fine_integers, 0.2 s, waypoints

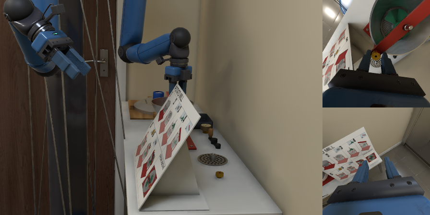R 411 -314 363, 70 33 -64, 42 -91 0, 47. L 321 184 197, 0 0 -100, 11 99 0, 32. Base. Camera 1234 -898 537, -65 71 -26, 73 68 4
41099,-31390,36343,-26251,-5799,-12303,4679,32077,18431,19715,1685,31362,49,3191,0,0,0

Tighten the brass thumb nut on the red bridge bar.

41093,-31391,36344,-26251,-5799,-12303,4679,32089,18428,19791,-5954,30847,51,3191,0,-1,-2
